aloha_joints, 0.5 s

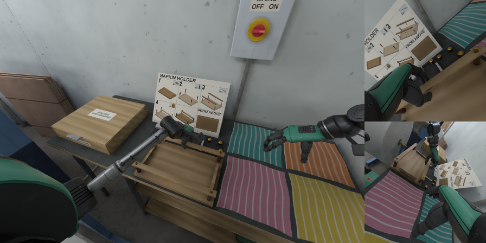R joints 48 31 -30 75 78 -89 -63, 533 -180 169, 1 0 -100, 9 100 0, 96, tips 15 -12 123, 21 106 124, 4 106 125, -13 107 122, -28 104 102. L joints 20 29 -26 101 16 -70 28, 529 191 79, 3 1 -100, -100 3 -3, 30, tips 14 -25 124, 23 -69 125, 6 -69 125, -10 -41 63, -21 -40 56. Torso joints 336. Base. Head 22 38. Camera 99 32 602, 70 30 -65, 37 -93 -2
[0.351, 0.500, -0.450, 1.771, 0.276, -1.216, 0.492, 0.31, 0.014, -0.025, 0.124, 0.023, -0.069, 0.125, 0.006, -0.069, 0.125, -0.010, -0.041, 0.063, -0.021, -0.040, 0.056, 0.836, 0.550, -0.528, 1.317, 1.367, -1.555, -1.103, 1.00, 0.015, -0.012, 0.123, 0.021, 0.106, 0.124, 0.004, 0.106, 0.125, -0.013, 0.107, 0.122, -0.028, 0.104, 0.102, 0.336, 0.000, 0.000, 0.000, 0.384, 0.663]

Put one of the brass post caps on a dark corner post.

[0.358, 0.502, -0.446, 1.784, 0.282, -1.235, 0.490, 0.32, 0.015, -0.024, 0.124, 0.023, -0.070, 0.125, 0.006, -0.069, 0.125, -0.010, -0.040, 0.066, -0.022, -0.040, 0.059, 0.836, 0.550, -0.528, 1.317, 1.367, -1.555, -1.103, 1.00, 0.015, -0.012, 0.123, 0.021, 0.106, 0.124, 0.004, 0.106, 0.125, -0.013, 0.107, 0.122, -0.028, 0.104, 0.102, 0.336, 0.000, 0.000, 0.000, 0.387, 0.660]
